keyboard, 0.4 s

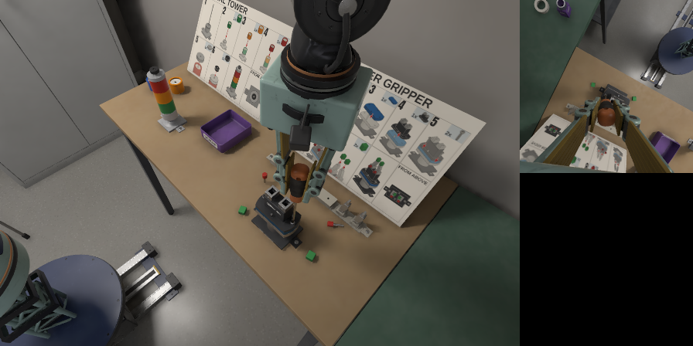R 64 448 303, -1 100 1, -90 -1 44, 31. Base. Camera 687, -1 80 60, 100 1 0

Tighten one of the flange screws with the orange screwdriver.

> a1 w2 e34 x31
